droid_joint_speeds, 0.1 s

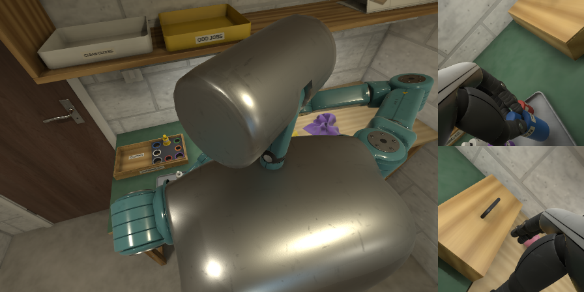R joints 98 65 -107 134 -137 69 -99, 430 -240 1004, 0 0 -100, 100 0 0, 96, tips 15 -12 123, 21 106 124, 4 106 125. L joints 27 18 -58 125 -4 -102 59, 377 57 906, 0 0 -100, -100 0 0, 8, tips 16 -34 124, 21 -56 124, 4 -58 125. Torso joints 360. Base. Camera -124 124 1609, 65 -14 -75, -27 -96 -6

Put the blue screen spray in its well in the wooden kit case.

[0.00, 0.00, 0.00, 0.00, 0.00, 0.00, 0.00, 0.00, 0.000, 0.000, 0.000, 0.000, 0.000, 0.000, 0.000, 0.000, 0.000, 0.17, -0.12, 0.15, 0.19, 0.14, -0.37, -0.14, 1.00, 0.000, 0.000, 0.000, 0.000, 0.000, 0.000, 0.000, 0.000, 0.000, 0.000, 0.000, 0.000, 0.00]
